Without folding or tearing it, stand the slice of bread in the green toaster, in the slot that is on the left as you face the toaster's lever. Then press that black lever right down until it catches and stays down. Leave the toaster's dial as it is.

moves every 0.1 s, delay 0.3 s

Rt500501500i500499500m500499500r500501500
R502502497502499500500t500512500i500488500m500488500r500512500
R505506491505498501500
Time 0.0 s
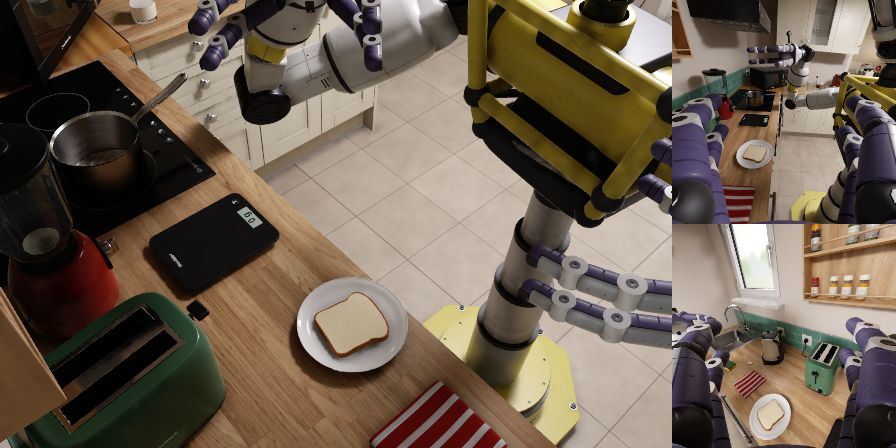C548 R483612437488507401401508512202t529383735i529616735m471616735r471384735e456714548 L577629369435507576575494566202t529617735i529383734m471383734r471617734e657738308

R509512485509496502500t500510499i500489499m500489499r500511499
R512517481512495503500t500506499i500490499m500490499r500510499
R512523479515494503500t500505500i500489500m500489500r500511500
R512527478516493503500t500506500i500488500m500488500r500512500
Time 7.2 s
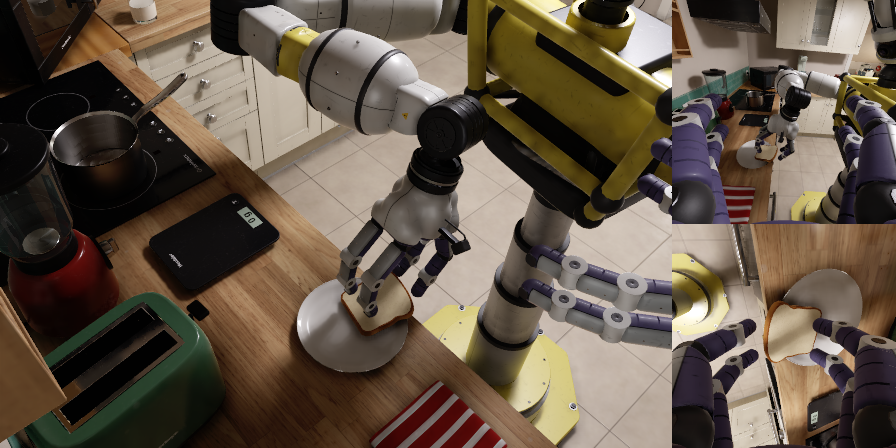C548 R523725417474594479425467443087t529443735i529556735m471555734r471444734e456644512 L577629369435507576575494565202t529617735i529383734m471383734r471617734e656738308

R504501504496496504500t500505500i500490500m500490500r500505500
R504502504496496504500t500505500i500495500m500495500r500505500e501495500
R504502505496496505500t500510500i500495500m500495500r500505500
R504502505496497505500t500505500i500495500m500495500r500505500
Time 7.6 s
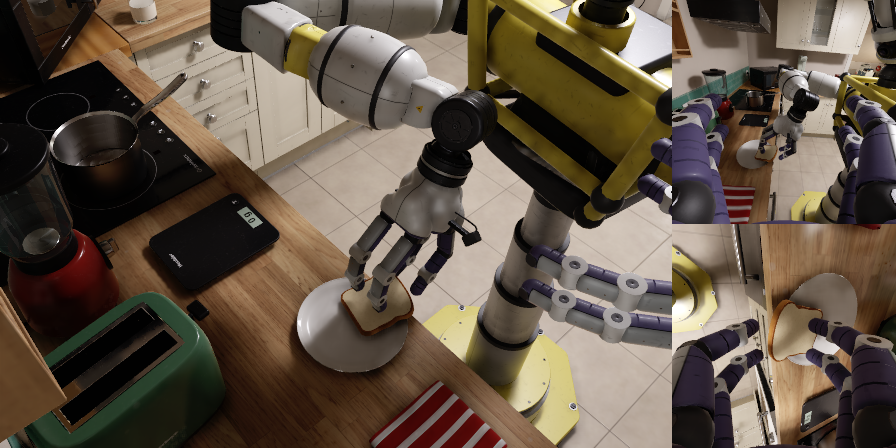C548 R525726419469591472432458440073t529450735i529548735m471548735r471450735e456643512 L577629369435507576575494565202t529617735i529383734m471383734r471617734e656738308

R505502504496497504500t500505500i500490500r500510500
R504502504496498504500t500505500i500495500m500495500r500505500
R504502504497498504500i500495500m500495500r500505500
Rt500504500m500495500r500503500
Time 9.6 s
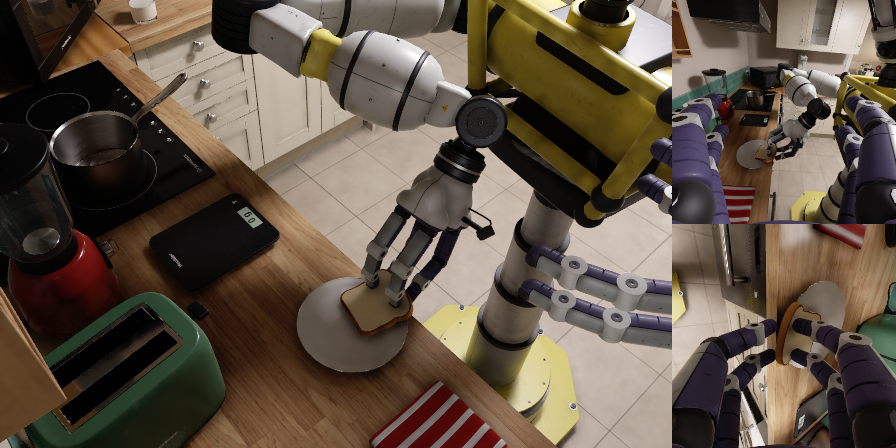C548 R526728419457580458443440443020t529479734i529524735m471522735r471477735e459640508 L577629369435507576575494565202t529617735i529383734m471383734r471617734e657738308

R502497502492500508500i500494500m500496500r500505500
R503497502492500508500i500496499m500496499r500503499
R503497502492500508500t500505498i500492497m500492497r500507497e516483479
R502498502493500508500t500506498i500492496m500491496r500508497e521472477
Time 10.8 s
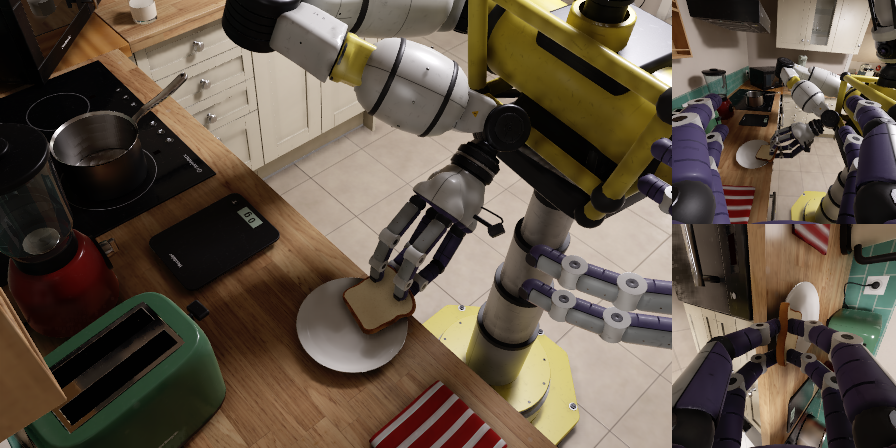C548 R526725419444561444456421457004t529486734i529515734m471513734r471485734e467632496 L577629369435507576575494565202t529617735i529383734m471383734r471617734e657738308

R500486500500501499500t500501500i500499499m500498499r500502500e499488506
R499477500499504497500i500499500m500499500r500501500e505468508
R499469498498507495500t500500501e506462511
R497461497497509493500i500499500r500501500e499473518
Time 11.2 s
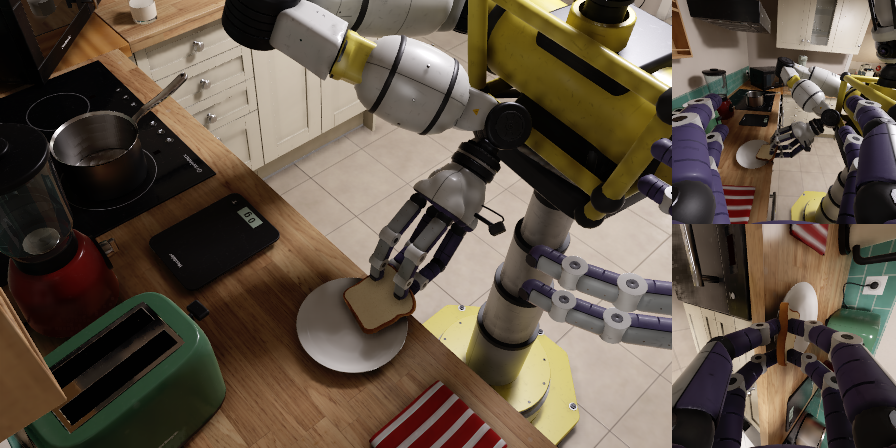C548 R526722419444562445456421457004t529486734i529515734m471514734r471485734e467629497 L577629369435507576575494565202t529617735i529383734m471383734r471617734e657738308

R494455495496511491500m500499500e495483521
R489451493496513490500e493485523
R487449490496513490500e494486523
R482449487495513490500e494488523
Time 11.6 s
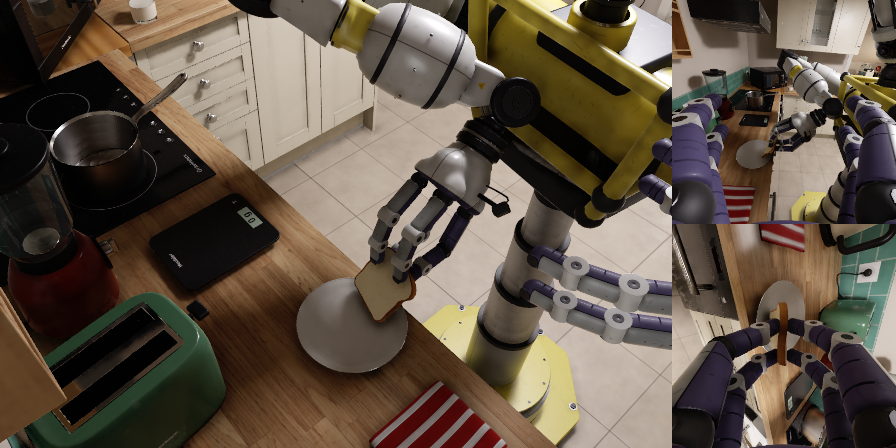C548 R525706418444565449443425467005t529485735i529516734m471514734r471484734e468617504 L577629369435507575575494566202t529617735i529383734m471383734r471617734e657739308

R477452485495514490500e495491520
R473454481494514490500i500499500e495493518
R470457478494514491500
R465462477494514491500
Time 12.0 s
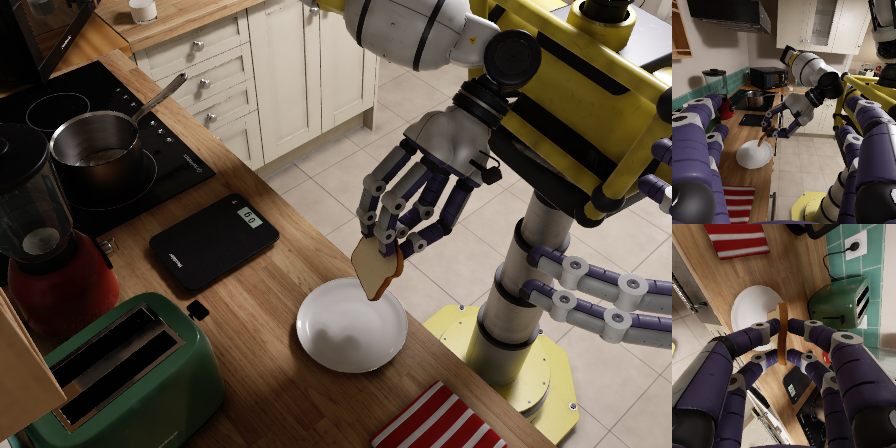C548 R518685414446572456426435484005t529485735i529516734m471515735r471484734e465612514 L577629369435507575575494566202t529617735i529383734m471383734r471617734e657738308

R462466475494513491500
R460472474494513491500e497502506
R458474472494513491500e498501504
R458478472494513492500
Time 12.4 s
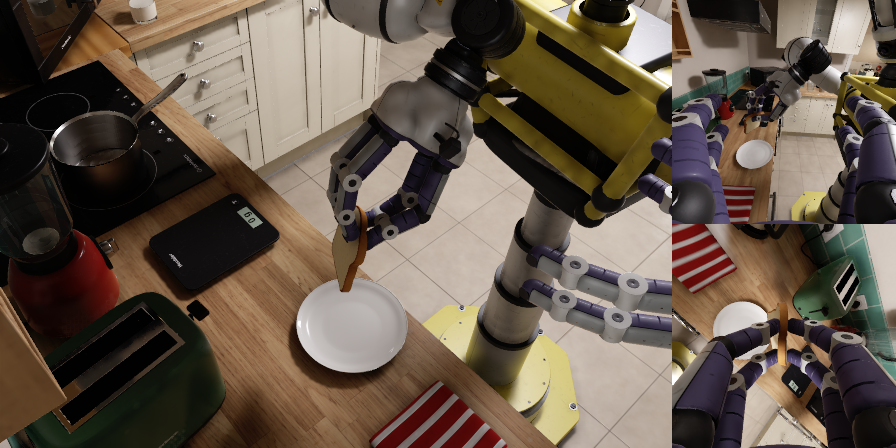C548 R504668404450578463415447504005t529485735i529516735m471515735r471484734e463612519 L577629369435507575575494566202t529617735i529383734m471383734r471617734e657738308

R456481472493513492500
R454485470493514492500
R454489470494513492500e500508492
R454491470494513492500e502506490
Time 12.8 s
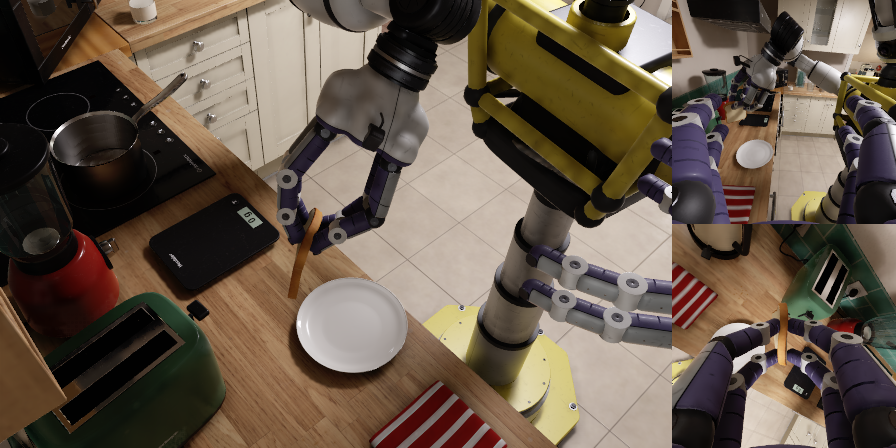C548 R485658393456583467411463526005t529485735i529516735m471515735r471484734e463613518 L577629369435507575575494566202t529617735i529383734m471383734r471617734e657738308

R454492470493513492500e502507489
R452495469493514492500e503509486
R452499469493514493500e505509483
R453502469493513493500e506509481
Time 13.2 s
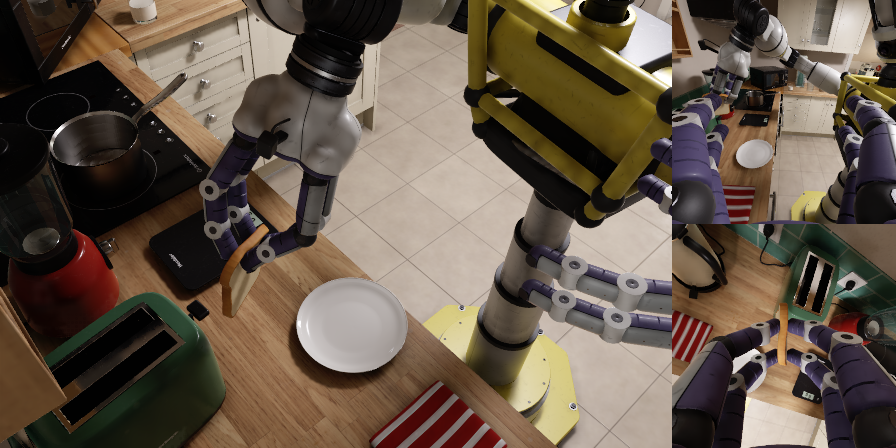C548 R466654380463588470413479545005t529485735i529516735m471515735r471484734e464616512 L577629369435507576575494566202t529617735i529383734m471383734r471617734e657738308

R454503470493513493500e508509479
R458504473494510496500e509506479
R463506476495508498500
R472505480
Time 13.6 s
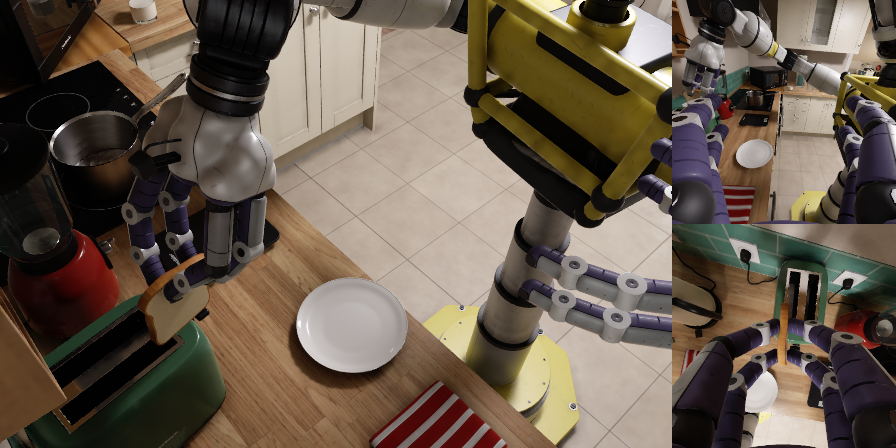C548 R446654367472592471422496563005t529485735i529516735m471515735r471484734e469620501 L577629369435507576575494566202t529617735i529383734m471383734r471617734e657738308

R477506485
R485505489
R491503493
R496501497
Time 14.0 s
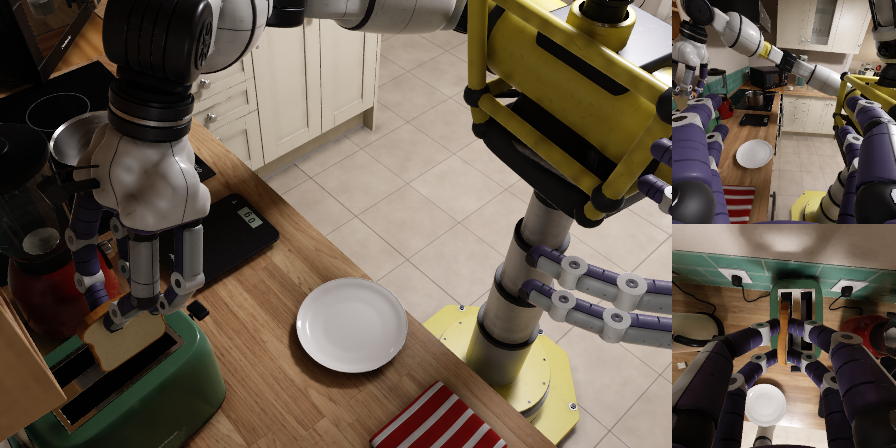C548 R432656358474592470427501568005t529485735i529516735m471515735r471484734e474622492 L577629369435507576575494565202t529617735i529383734m471383734r471617734e657738308

R499501499
hold
hold
hold
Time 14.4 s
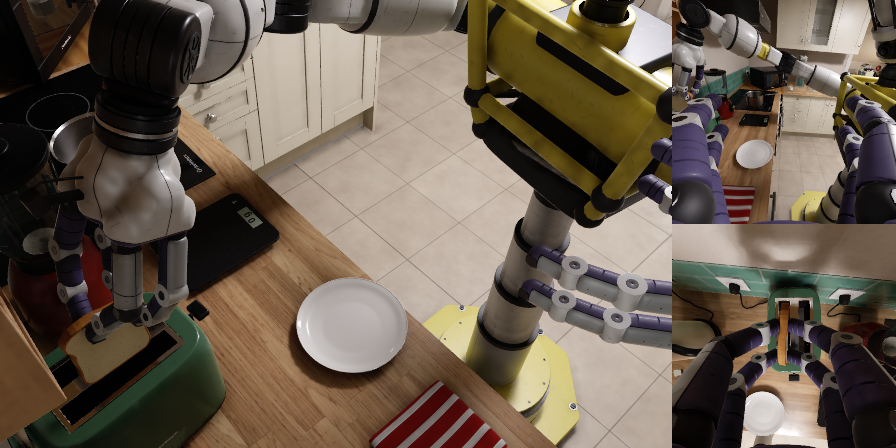C548 R430657357472591470427500568005t529485735i529516735m471515735r471484734e474623491 L577629369435507576575494565202t529617735i529383734m471383734r471617734e657738308

R500501500499499499500
R500502500497498498500
R499504500497497497500
R499505501497497496500
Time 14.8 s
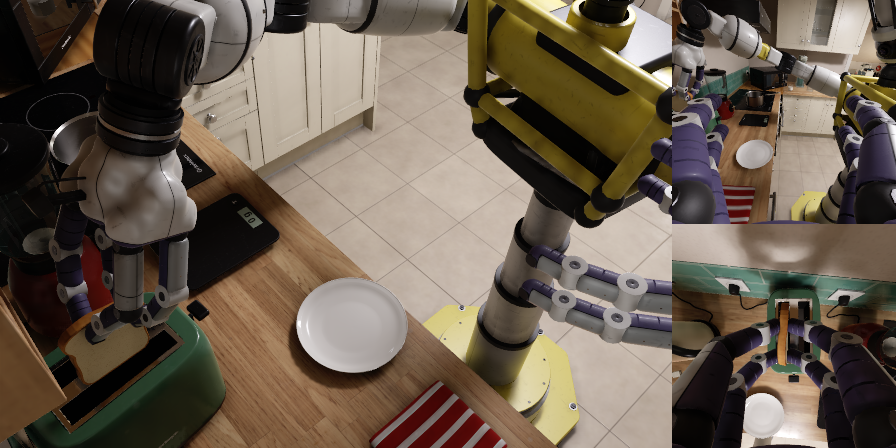C548 R430657357472591468426501568005t529485735i529516735m471515735r471484734e473623491 L577629369435507576575494565202t529617735i529383734m471383734r471617734e657738308

R499505500497498497500
R500504500498498498500
hold
hold
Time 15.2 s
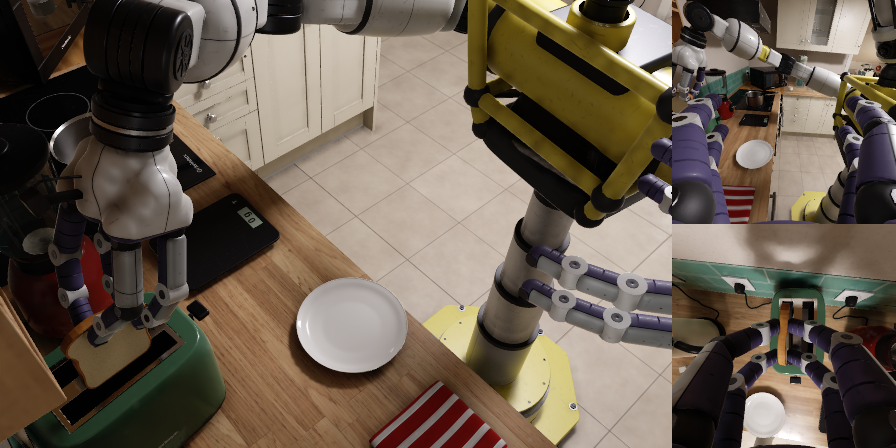C548 R430659357477590464424507565005t529485735i529516735m471515735r471484734e470626495 L577629369435507576575494566202t529617735i529383734m471383734r471617734e657738308

R500500500
hold
hold
hold
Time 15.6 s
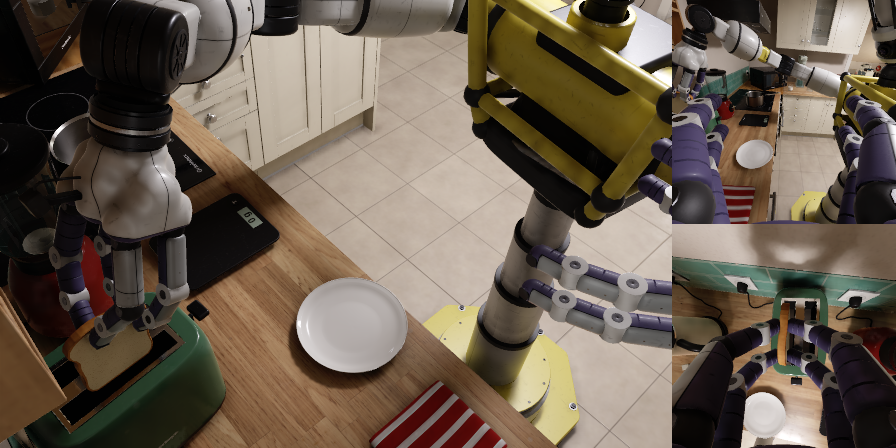C548 R430659357478590463424508564005t529485735i529516735m471515735r471484734e469627495 L577629369435507576575494566202t529617735i529383734m471383734r471617734e657738308

hold
hold
hold
hold
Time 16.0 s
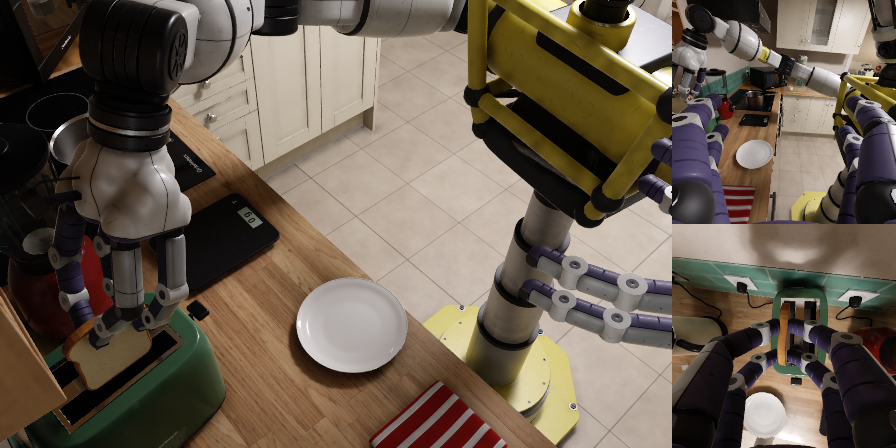C548 R430659357478590463424508564005t529485735i529516735m471515735r471484734e469627495 L577629369435507576575494565202t529617735i529383734m471383734r471617734e657738308

hold
hold
hold
hold
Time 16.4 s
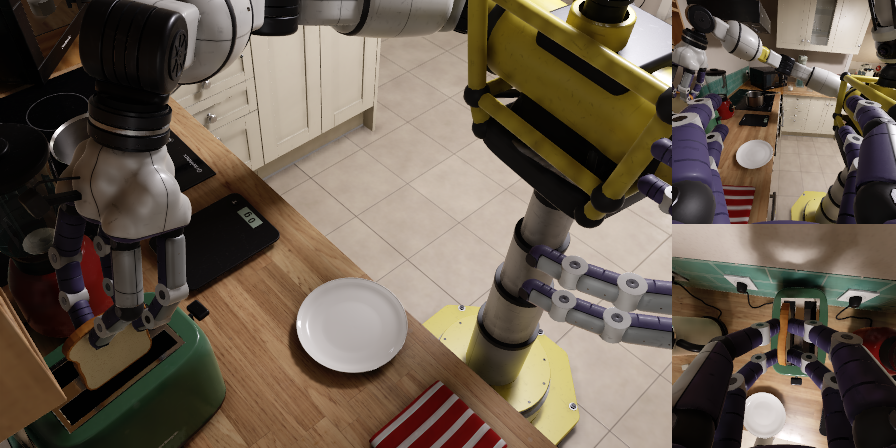C548 R430659357478590463424508564005t529485735i529516735m471515735r471484734e469627495 L577629369435507576575494565202t529617735i529383734m471383734r471617734e657738308

R500504500
R500509500
R500514500
R499518501e494506505
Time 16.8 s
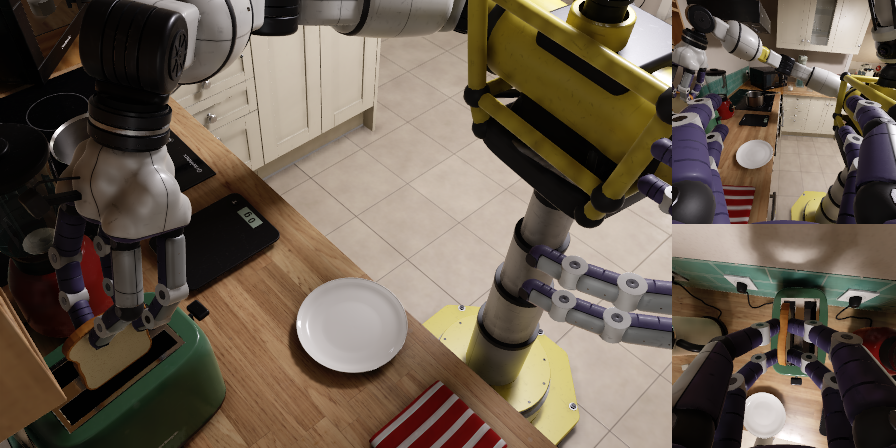C548 R430660357478590463424508564005t529485735i529516735m471515735r471484734e469627496 L577629369435507576575494565202t529617735i529383734m471383734r471617734e657738308

R500521501
R500522501
R500522500
R499520500
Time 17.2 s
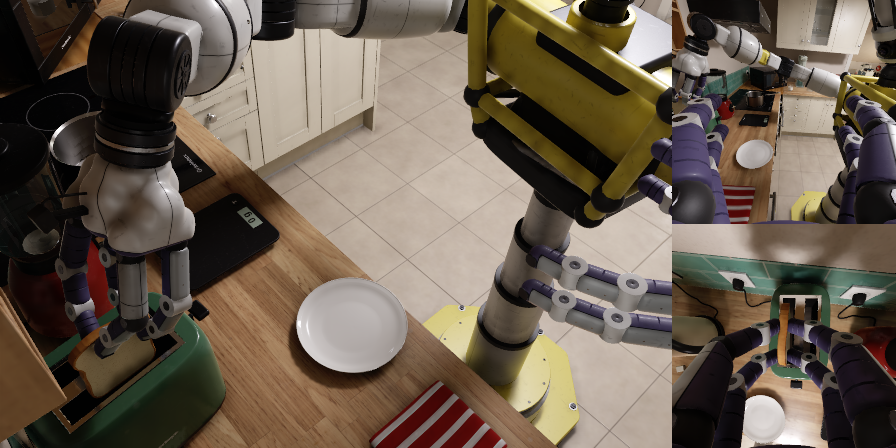C548 R430668357478590463424508564005t529485735i529516735m471515735r471484734e467631498 L577629369435507576575494565202t529617735i529383734m471383734r471617734e657738308

R500516500
R500511500500500499500
R500507500
R500504500
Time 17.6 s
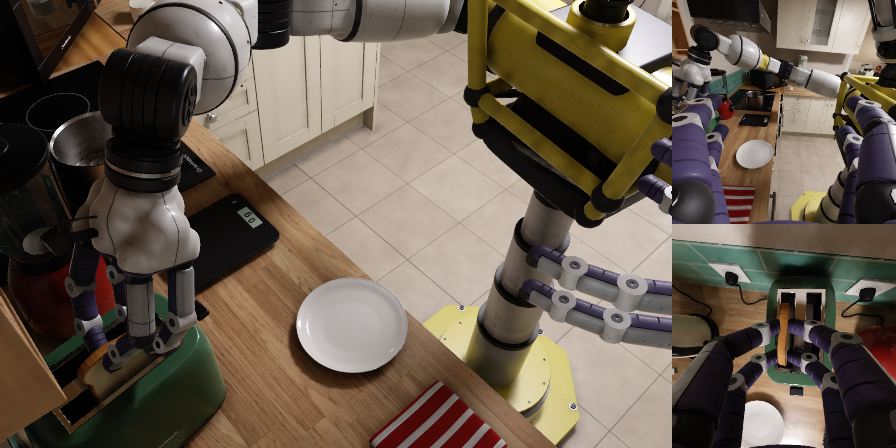C548 R430676357478590463424508564005t529485735i529516735m471515735r471484734e464636499 L577629369435507576575494565202t529617735i529383734m471383734r471617734e657738308

Rt500497500i500503500m500503500r500497500
Rt500490500i500509500m500510500r500491500
Rt500486500i500513500m500514500r500487500
R500499500i500511500m500512500r500489500
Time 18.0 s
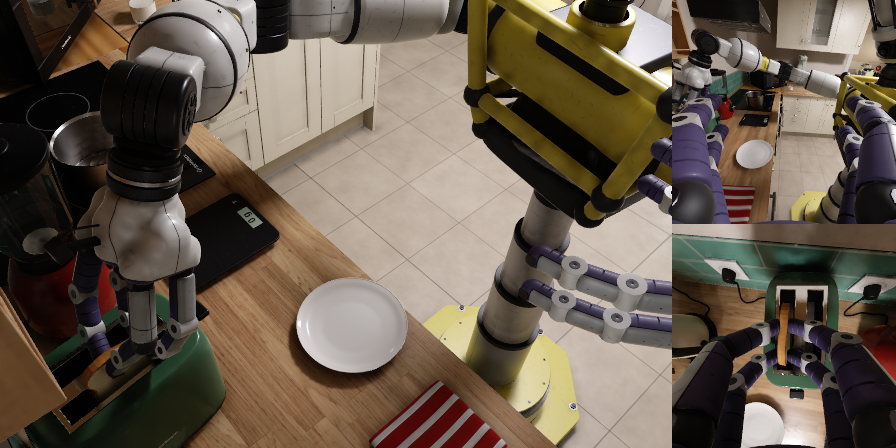C548 R430678357479590463424508564008t529483735i529517735m471516735r471483734e464637499 L577629369435507576575494565202t529617735i529383734m471383734r471617734e657738308

hold
hold
R501495501t500495499i500505500m500505500r500495500
R502488502500500501500t500494500i500505500m500505500r500495500
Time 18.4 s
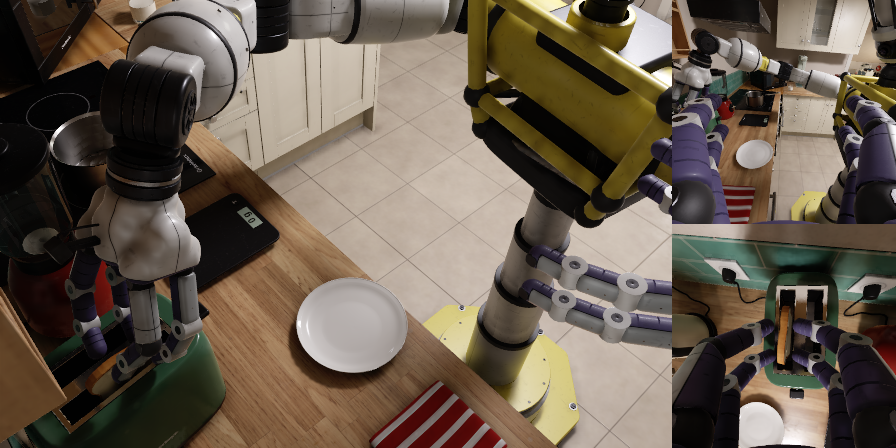C548 R430678357479590463424508564033t529471735i529529735m471529735r471471734e464637499 L577629369435507576575494565202t529617735i529383734m471383734r471617734e657738308

R506480507
R512476513501501502500m500502500e499484510
R518478522e494484518
R523482529501501502500t500501500i500499500m500499500e490487524
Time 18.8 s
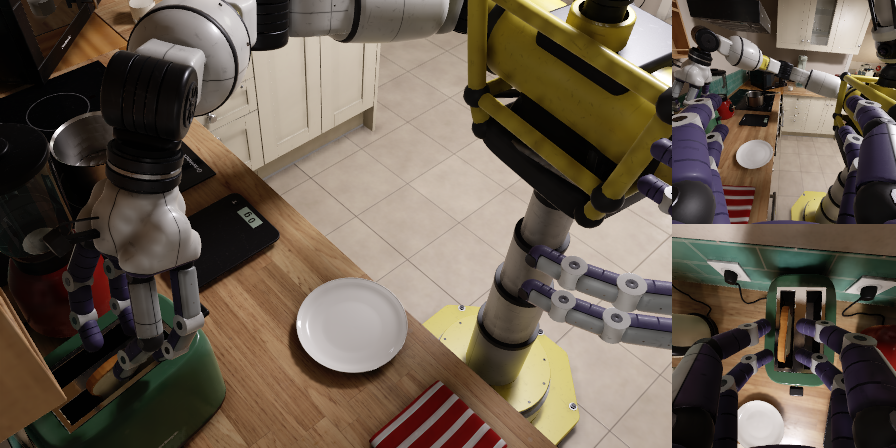C548 R431673358478590463424508564043t529465735i529534735m471534735r471466734e464635500 L577629369435507576575494565202t529617735i529383734m471383734r471617734e657738308

R524490534501501501500t500504499i500495499m500494499r500505499e488493527
R524498537502501500500t500505500i500495500m500495500r500504500e487498529
R522507536502501500500t500505500i500495500m500495500r500509500e487503529
R520516535502501500500t500510500i500491500m500491500r500509500e488506526
